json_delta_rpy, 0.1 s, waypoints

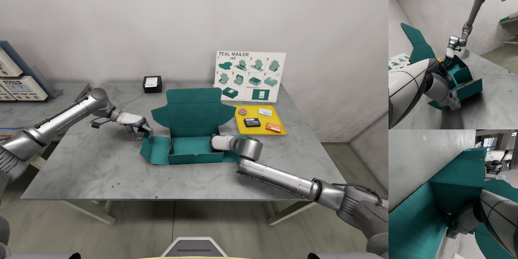R 615 -119 26, 78 -5 -63, 3 100 -5, 0, tips 17 35 121, 21 50 119, 7 49 68, -11 47 60. L 563 230 99, -24 -30 -92, -5 95 -30, 12, tips 17 -35 119, 17 -80 124, 7 -47 80, -11 -43 71. Base. Head 0 49. Camera 129 1 670, 66 0 -76, 0 -100 0

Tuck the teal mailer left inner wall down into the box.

{"right": {"position": {"x": 0.1, "y": 0.5, "z": -12.1}, "rotation": {"roll": 0.2, "pitch": -1.0, "yaw": -0.6}, "thumb": {"thumb_x": 2.0, "thumb_y": 21.2, "thumb_z": -7.7}, "index": {"index_x": 2.9, "index_y": -13.1, "index_z": -8.3}, "middle": {"middle_x": 0.0, "middle_y": -0.4, "middle_z": -0.4}, "ring": {"ring_x": 0.0, "ring_y": 1.2, "ring_z": 1.5}}, "left": {"position": {"x": 0.0, "y": -30.0, "z": 30.0}, "rotation": {"roll": -2.1, "pitch": 0.0, "yaw": 0.0}, "grip": 0.22, "thumb": {"thumb_x": -2.1, "thumb_y": 11.8, "thumb_z": 3.3}, "index": {"index_x": -0.5, "index_y": 0.1, "index_z": 0.0}, "middle": {"middle_x": 0.0, "middle_y": -0.2, "middle_z": -0.5}, "ring": {"ring_x": 0.2, "ring_y": -0.3, "ring_z": -0.4}}, "base": {"forward": -0.1, "left": 0.2, "turn_left": 0.0}, "head": {"pan": 0.1, "tilt": 0.0}}
